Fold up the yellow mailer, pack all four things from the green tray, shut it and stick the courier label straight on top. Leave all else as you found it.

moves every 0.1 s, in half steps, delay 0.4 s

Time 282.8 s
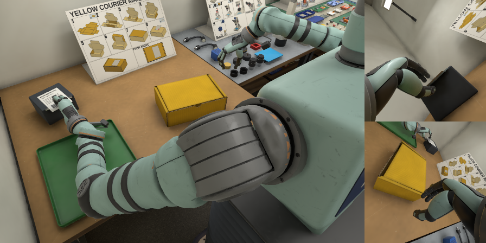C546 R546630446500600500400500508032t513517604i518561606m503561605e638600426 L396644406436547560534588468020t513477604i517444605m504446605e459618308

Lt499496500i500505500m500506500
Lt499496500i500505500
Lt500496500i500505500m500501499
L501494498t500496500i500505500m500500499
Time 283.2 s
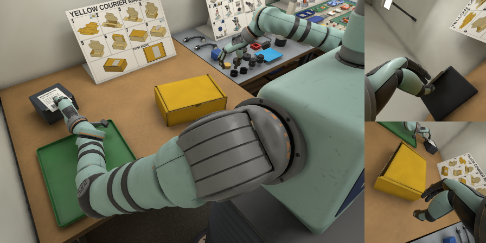C546 R546630446500600500400500508032t513517604i518561606m503561605e638600426 L396644406436547560534588468010t513473604i517449605m504452606e459618308

L502482499t500495500
L505468495t501493498i500505498m500504499
L511458490t503478490i499515492m501509496
L517450484t505466479i498524485m501513492
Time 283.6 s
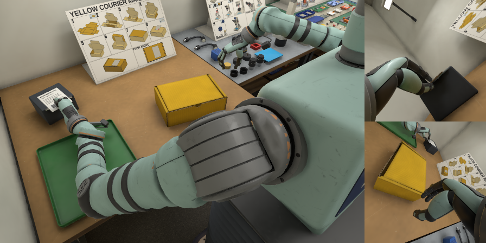C546 R546630446500600500400500508032t513517604i518561606m503561605e638600426 L396644406435547560534588468002t513470605i517455606m503456606e459618308

L520446480t506464475i498525483m501514491e488492466
L522446481i498526484e488488468
L522446481t506465477e490488468
L520442480
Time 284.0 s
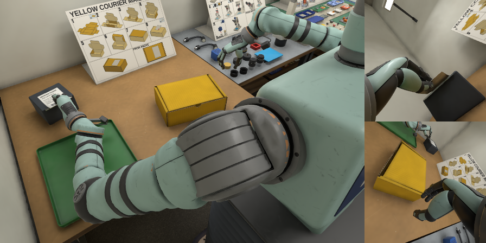C546 R546630446500600500400500508032t513517604i518561606m503561605e638600427 L397638405436547560534588468000t513467604i517458605m504457605e458617304

L522440479t506466477
L522442481
L512462487
hold
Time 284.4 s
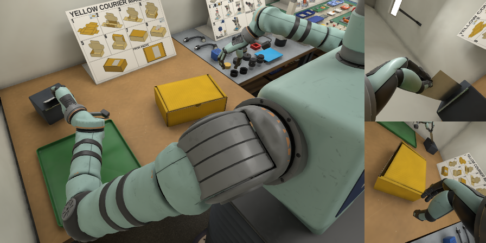C546 R546630446500600500400500508032t513517604i518561606m503561605e638600426 L401627401436547560534588468000t513465603i517458605m503458605e456615296

hold
L502498501
L508496500
L538496506500504500500
